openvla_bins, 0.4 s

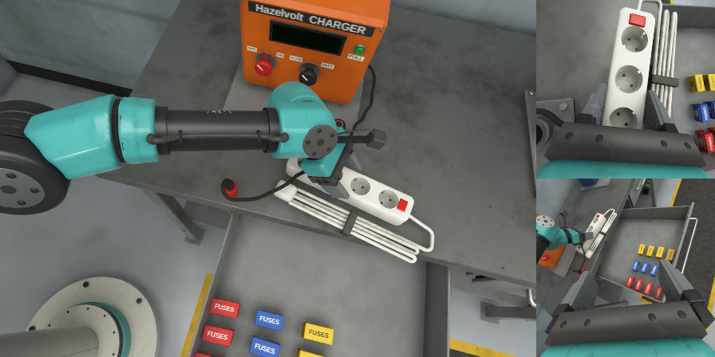R -113 256 253, 75 -9 66, 23 96 -13, 94. L 153 2 600, 57 59 57, -46 81 -37, 56. Camera 1451, 4 -39 -92

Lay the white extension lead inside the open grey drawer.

128 128 128 128 128 128 255 129 128 104 112 158 111 125
